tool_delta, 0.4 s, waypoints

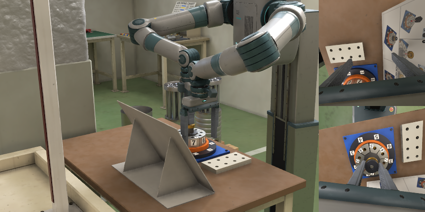R 108 581 1798, 0 100 0, 25 0 -97, 42. L 132 587 1576, -1 100 1, -82 0 -58, 128. Base. Camera 725, -1 28 96, 100 3 0

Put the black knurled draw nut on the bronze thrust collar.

R500499502500500614490 L500500500500500500500 B500500500
